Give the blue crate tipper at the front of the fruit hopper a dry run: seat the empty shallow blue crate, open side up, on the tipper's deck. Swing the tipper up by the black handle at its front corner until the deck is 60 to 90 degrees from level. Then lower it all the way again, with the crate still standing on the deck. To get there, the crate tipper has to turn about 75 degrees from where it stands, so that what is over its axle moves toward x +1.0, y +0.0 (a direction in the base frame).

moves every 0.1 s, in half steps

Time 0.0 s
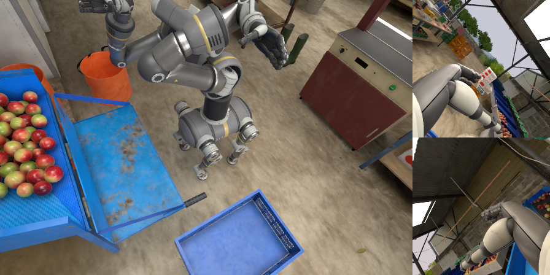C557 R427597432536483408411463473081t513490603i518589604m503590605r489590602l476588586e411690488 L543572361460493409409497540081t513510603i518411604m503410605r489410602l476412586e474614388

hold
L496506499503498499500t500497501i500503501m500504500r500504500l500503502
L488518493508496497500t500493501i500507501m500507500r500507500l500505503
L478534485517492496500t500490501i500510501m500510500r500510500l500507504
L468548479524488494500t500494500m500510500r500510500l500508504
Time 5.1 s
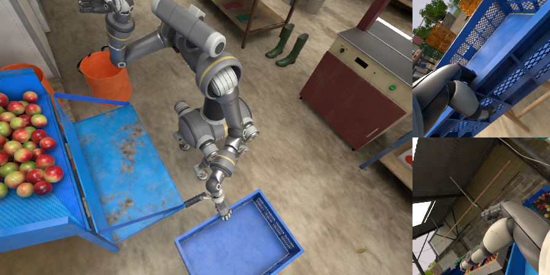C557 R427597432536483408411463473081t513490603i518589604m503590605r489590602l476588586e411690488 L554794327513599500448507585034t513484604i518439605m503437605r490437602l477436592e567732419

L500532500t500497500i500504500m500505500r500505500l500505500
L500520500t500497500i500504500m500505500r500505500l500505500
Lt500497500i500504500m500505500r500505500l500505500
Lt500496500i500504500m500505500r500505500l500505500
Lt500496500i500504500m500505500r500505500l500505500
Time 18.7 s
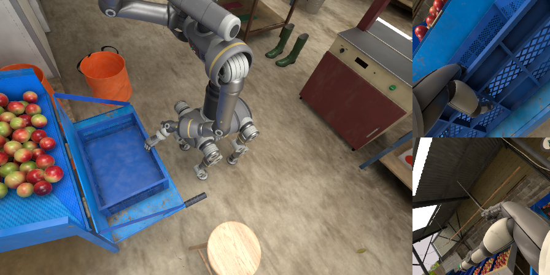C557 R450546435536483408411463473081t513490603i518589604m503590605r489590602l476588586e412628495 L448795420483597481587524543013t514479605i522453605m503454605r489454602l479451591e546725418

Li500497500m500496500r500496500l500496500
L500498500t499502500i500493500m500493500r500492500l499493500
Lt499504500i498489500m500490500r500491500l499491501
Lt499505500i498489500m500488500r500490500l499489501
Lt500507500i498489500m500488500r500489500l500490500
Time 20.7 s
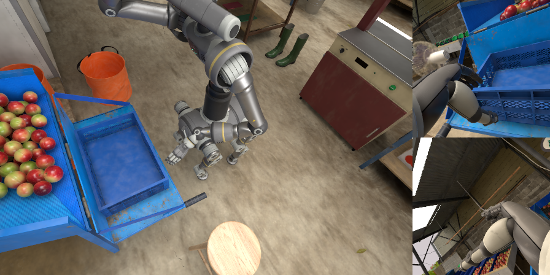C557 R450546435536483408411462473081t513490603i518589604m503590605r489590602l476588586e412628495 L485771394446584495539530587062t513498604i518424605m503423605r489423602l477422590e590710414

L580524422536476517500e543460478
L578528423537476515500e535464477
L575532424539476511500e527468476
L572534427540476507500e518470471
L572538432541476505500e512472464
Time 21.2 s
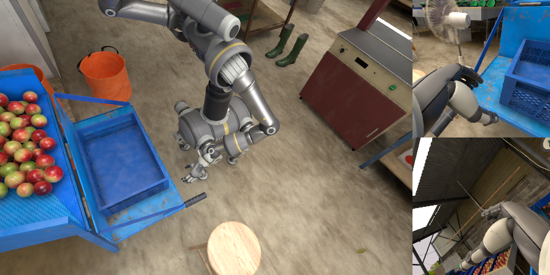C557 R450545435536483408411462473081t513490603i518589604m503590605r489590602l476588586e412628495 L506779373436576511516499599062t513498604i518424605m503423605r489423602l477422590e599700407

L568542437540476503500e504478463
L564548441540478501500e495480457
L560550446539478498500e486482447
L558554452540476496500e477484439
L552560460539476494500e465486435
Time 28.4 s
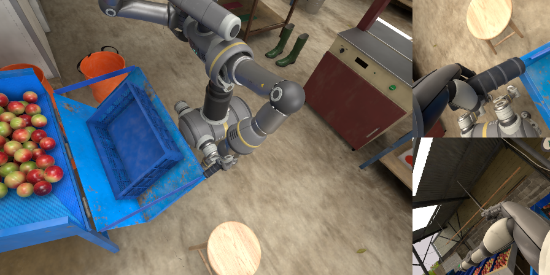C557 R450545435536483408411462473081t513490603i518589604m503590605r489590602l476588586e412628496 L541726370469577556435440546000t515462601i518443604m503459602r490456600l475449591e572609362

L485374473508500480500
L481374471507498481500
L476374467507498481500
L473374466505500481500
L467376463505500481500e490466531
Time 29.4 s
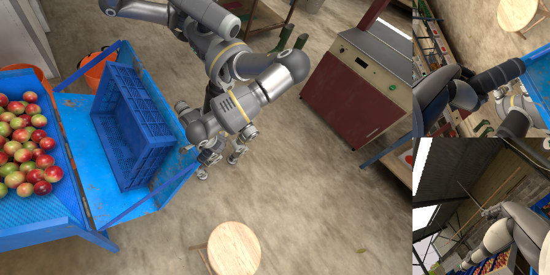C557 R450545435536483408412462473081t513490603i518589604m503590605r489590602l476588586e412628496 L524668360495569572416458535000t515462601i518443604m503459602r490456600l476449591e567590372

L445388448505500483500e427478495
L441392447505500481500e413476496
L444404450505500483500e416480499
L451420455503500488500e427486499
L462438461500500489500e448498495
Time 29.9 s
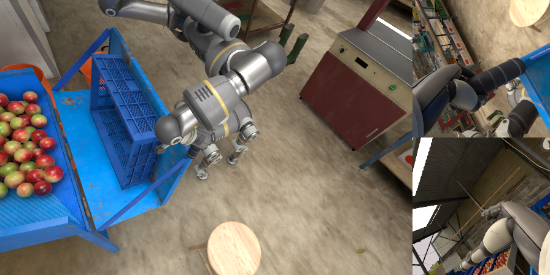C557 R450545435536483408411462473081t513490603i518589604m503590605r489590602l476588586e412628495 L513650353503564577411466532000t515462601i518443604m503459602r490456600l476449591e552587371

L470452467498500493500
L482468474
L489478479
hold
hold
L501492486493500502500
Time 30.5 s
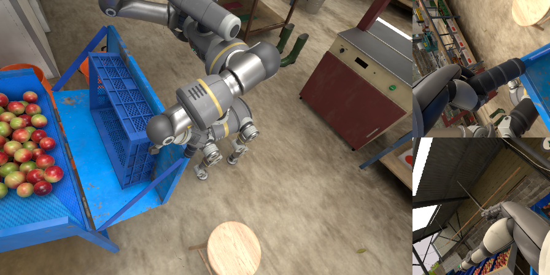C557 R450545435536483408411462473081t513490603i518589604m503590605r489590602l476588586e412628496 L511647351504563578411468531000t515462601i518443604m503459602r490456600l476449591e548588370

L512504492492500503500
L522520498491500507500
L531532504489500511500
L540548507486500514500
L547562512485500516500
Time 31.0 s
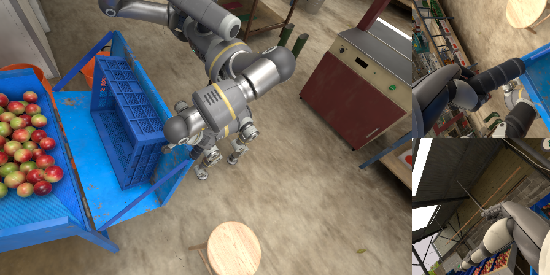C557 R450545435536483408412462473081t513490603i518589604m503590605r489590602l476588586e412628495 L518658356499567575413462533000t515462601i518443604m503459602r490456600l476449591e560590371

L549570513485500516500
L545572511485502516500
L541572510483500517500
L540574507484500518500e543520511
L536576506485500516500e529518507
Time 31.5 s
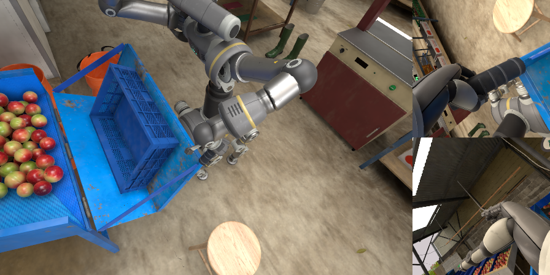C557 R450545435536483408412462472081t513490603i518589604m503590605r489590602l476588586e412628495 L531683364488572568421451537000t515462601i518443604m503459602r490456600l476449591e578598372

L533578504483500515500e520518504
L532580502483500517500e513520499
L528582500484500518500e511510500
L524582499483500517500e503516493
L523584496483500515500
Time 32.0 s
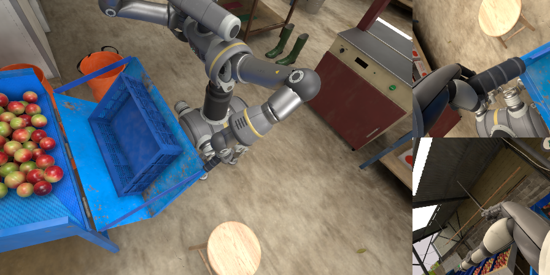C557 R450546435536483408411463473081t513490603i518589604m503590605r489590602l476588586e412628496 L538710369476575561429443542000t515462601i518443604m503459602r490456600l476449591e583604370

L519584495485500516500
L516586491485502516500
L513588490483500515500
R500500500 L511588489483500515500
L508588486485500516500
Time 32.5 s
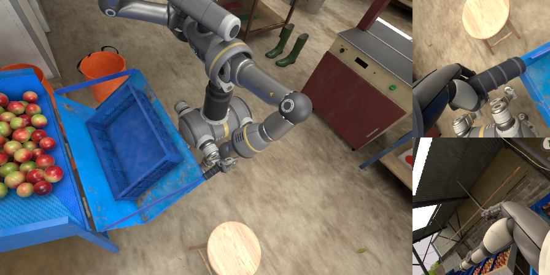C557 R450546434536483408411462473081t513490603i518589604m503590605r489590602l476588586e412628496 L542738371463576554439437548000t515462601i518443604m503459602r490456600l476449591e584622363

L504588484485500516500
L500588483483500515500
L497588480485500516500
L494588478485500516500
L492588477485502516500
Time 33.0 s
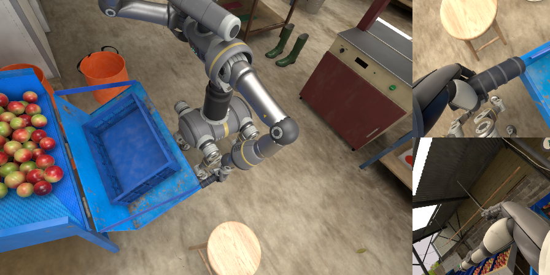C557 R450546434536483408411462473081t513490603i518589604m503590605r489590602l476588586e412628496 L540766370451574546450433555000t515462601i518443604m503459602r490456600l475449591e585648360

L487588473486502514500
L483588472486500514500
L479586470485500516500e501612535
L476586469485500516500
L475582466485500516500
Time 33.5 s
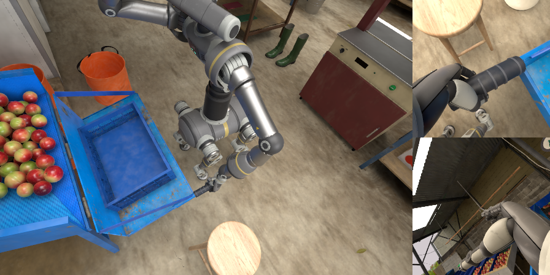C557 R450546434536483408411462473081t513490603i518589604m503590605r489590602l476588586e412628495 L534794366440569540462431562000t515462601i518444604m503459602r490456600l475449591e585677368

L473580466486500514500e484594552
L470580467487500512500e464596548
L474566468487500510500e450578534
L481548473491500507500e453556522
L485532477491500505500e462540515
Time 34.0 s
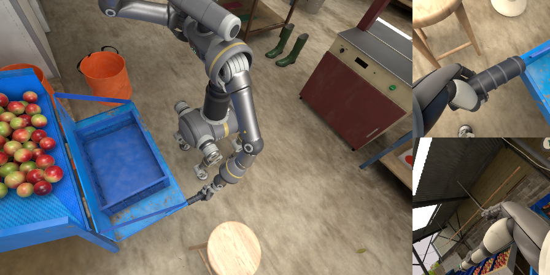C557 R450546434536483408411463472081t513490603i518589604m503590605r489590602l476588586e412628496 L525816361431564534471432568000t515462601i518444604m503459602r490455600l475449591e574700380

L491520479493500502500e470530512
L494512483496500500500e477522508
L498504484496500500500e484514502
L500500485e490508498
L503496486496498499500e498502495
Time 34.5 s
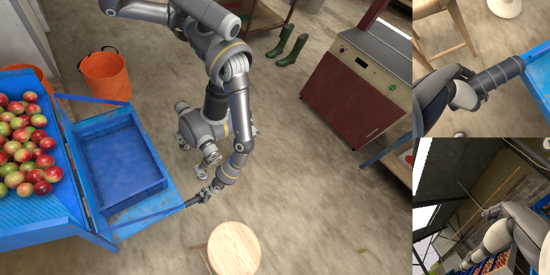C557 R450546435536483408411462473081t513490603i518589604m503590605r489590602l476588586e412628496 L523821359429563533473434570000t515462601i518444604m503460602r490456600l475449591e567706384

Le496500494
hold
hold
L500500489t503475484i499515495m501504498
L500498489t501491496i500505499m500501499r500501500l501500500
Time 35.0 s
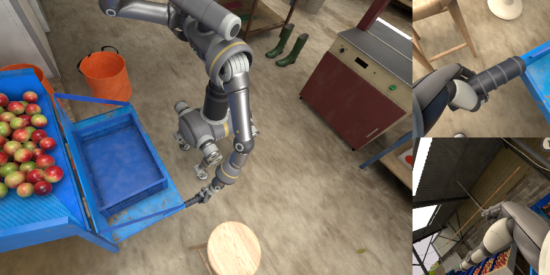C557 R450546435536483408411462473081t513490603i518589604m503590605r489590602l476588586e412628496 L523821359429563531473434570000t515462601i518446603m503460602r490456600l475450591e567706384

Lt500500501i500499500m500499500r500499500l500499500
Lt500499500
Lt500498499i500499500m500498500r500498500l500499500
L501496492t501497498i500499500r500498500l501498500
Lt501499498i500497500m499496500r500496500l500497500
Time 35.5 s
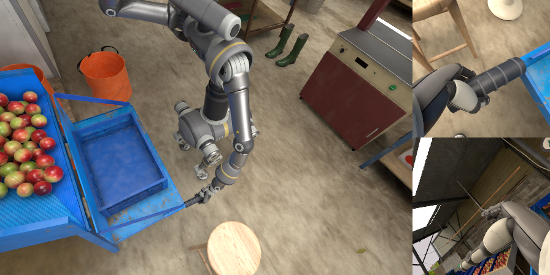C557 R450546435536483408411462473081t513490603i518589604m503590605r489590602l476588586e412628496 L523821358429563531472434570004t514467602i518443604m503458602r490454600l474448591e567706384

L500496494t501507500i500491501m499490502r500490501l501492500
Lt500516502i500487502m500482503r500485502l503489500
Lt499522502i500486501m500486502l501486500
Lt499519502i500488501m501483502r500487501l501487500
L501496498t499514501i500489500m501485501r500487500l501489500
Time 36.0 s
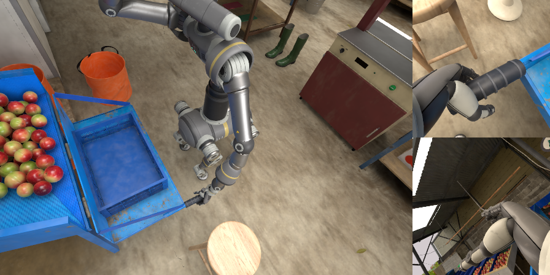C557 R450546435536483408411462473081t513490603i518589604m503590605r489590602l476588586e412628496 L523821358429564531472435570043t513488604i518426605m503438605r490437602l476431591e567706383

L506492496t499510501i500489500m501485501r500486500l502493500
L516484493t500510500i500489499m500487500r500487500l501494499
L526474489r500491500l500495498
L534462483i500498500l500495498
L545444479t500502500i500501501
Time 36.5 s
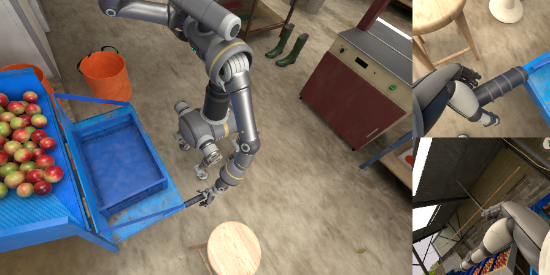C557 R450546435536483408411462473081t513490603i518589604m503590605r489590602l476588586e412628496 L528815355429564531472435570073t513501604i518412604m503420605r490420602l477421590e574700380

L550430477i500503501
L550422477
L544422481i500502500
L534430485i500503500
L523444490i500503500
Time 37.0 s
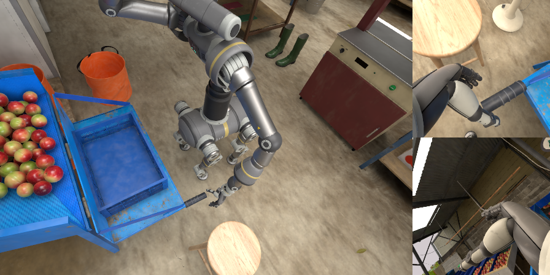C557 R450546435536483408411462473081t513490603i518589604m503590605r489590602l476588586e412628496 L540795350430564531472435570072t513502605i518416605m503420605r490419602l477418589e589681374

L511470494i500502500
Li500502500
L500500500
hold
hold
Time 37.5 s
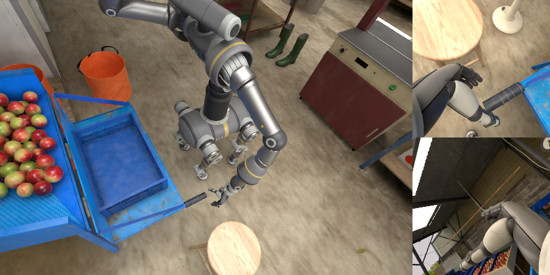C557 R450546435536483408411462473081t513490603i518589604m503590605r489590602l476588586e412628496 L542791349429564531472435570070t513502605i518419605m503420605r490419602l477418589e591677373

hold
L500500500
hold
hold
hold
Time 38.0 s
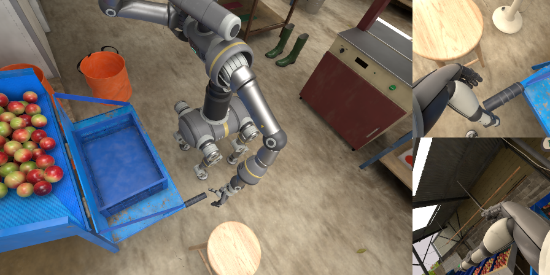C557 R450546435536483408411462473081t513490603i518589604m503590605r489590602l476588586e412628496 L542791349429563531473435570070t513502605i518419605m503420605r490419602l477418589e591677373

done
